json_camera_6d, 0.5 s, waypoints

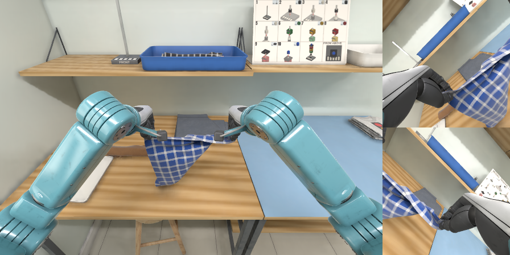R 121 23 506, 0 62 78, -1 -78 62, 0, tips 13 41 125, 20 50 125, 4 49 125. L -124 23 504, 0 62 79, 1 79 -62, 0, tips 15 -43 123, 21 -54 125, 4 -54 124. Base. Head 0 34. Camera 1363, 0 -83 -56
{"right": {"position": [0.121, 0.023, 0.506], "rotation": [-1.000, 0.005, -0.005, -0.007, -0.783, 0.622], "gripper": 0.000, "thumb": [0.013, 0.041, 0.125], "index": [0.020, 0.050, 0.125], "middle": [0.004, 0.049, 0.125]}, "left": {"position": [-0.124, 0.023, 0.504], "rotation": [1.000, -0.006, 0.002, 0.006, 0.785, -0.619], "gripper": 0.000, "thumb": [0.015, -0.043, 0.123], "index": [0.021, -0.054, 0.125], "middle": [0.004, -0.054, 0.124]}, "base": [0.000, 0.000, 0.000], "head": [0.001, 0.600]}

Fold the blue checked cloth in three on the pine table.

{"right": {"position": [0.121, -0.016, 0.480], "rotation": [-1.000, 0.006, -0.003, -0.007, -0.783, 0.622], "gripper": 0.000, "thumb": [0.016, 0.058, 0.119], "index": [0.020, 0.040, 0.121], "middle": [0.004, 0.044, 0.123]}, "left": {"position": [-0.124, -0.016, 0.478], "rotation": [1.000, -0.002, 0.004, 0.004, 0.788, -0.615], "gripper": 0.000, "thumb": [0.017, -0.052, 0.119], "index": [0.021, -0.046, 0.122], "middle": [0.004, -0.052, 0.123]}, "base": [0.000, 0.000, 0.000], "head": [0.003, 0.600]}
